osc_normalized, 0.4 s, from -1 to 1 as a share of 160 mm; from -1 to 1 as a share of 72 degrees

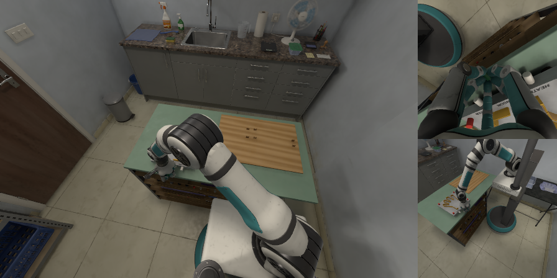R 308 504 854, -3 0 -100, 100 1 -3, 15, tips 0 -16 145, 12 -4 146, 9 11 143, -9 14 144, -11 -3 146. Base. Head 12 54. Camera 13 205 1699, 57 11 -81, 20 -98 0

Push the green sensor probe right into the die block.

[0.030, 0.004, 0.001, 0.000, 0.000, 0.000, 1.00, 0.000, 0.000, 0.000, 0.000, 0.000, 0.000, 0.000, 0.000, 0.000, 0.000, 0.000, 0.000, 0.000, 0.000, 0.000, 0.000, 0.000, 0.000, 0.000, 0.000]
